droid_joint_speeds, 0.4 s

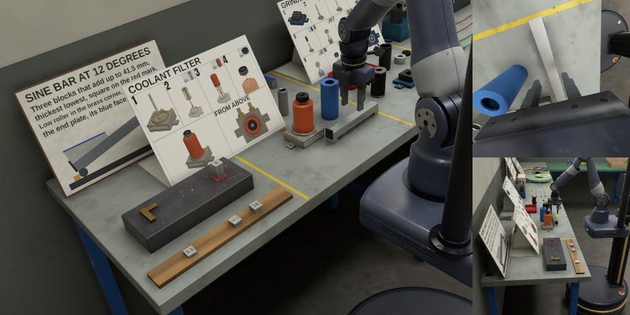R joints 20 30 104 1 46 -112, 416 -129 82, 0 1 -100, -100 -3 0, 44. Torso joints 527. Base. Camera -366 861 787, 67 -48 -57, -64 -76 -12

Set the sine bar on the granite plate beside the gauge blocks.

[0.00, 0.13, 0.06, 0.00, -0.20, 0.00, 0.60, 0.000, 0.000, 0.000, 0.000]
